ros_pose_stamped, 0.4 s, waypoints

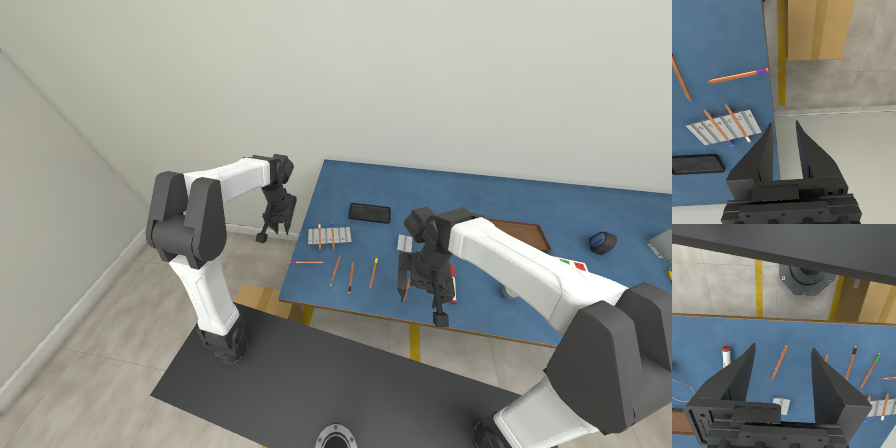R 281 -121 131, -4 -3 -100, -7 100 -3, 75. L 400 317 112, 15 5 -99, -19 98 2, 31. Camera 27 22 701, 60 18 -78, 28 -96 0
right_pose: {position: {x: 0.2808, y: -0.1214, z: 0.1315}, orientation: {x: 0.034, y: -0.999, z: 0.016, w: 0.023}}
right_gripper: {position: 0.0750}
left_pose: {position: {x: 0.3997, y: 0.3167, z: 0.1116}, orientation: {x: -0.092, y: 0.993, z: 0.016, w: 0.075}}
left_gripper: {position: 0.0310}

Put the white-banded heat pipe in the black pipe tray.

right_pose: {position: {x: 0.2863, y: -0.1723, z: 0.1431}, orientation: {x: 0.027, y: -0.999, z: 0.012, w: 0.019}}
left_pose: {position: {x: 0.4359, y: 0.2255, z: 0.0850}, orientation: {x: -0.147, y: 0.978, z: 0.028, w: 0.148}}
left_gripper: {position: 0.0250}
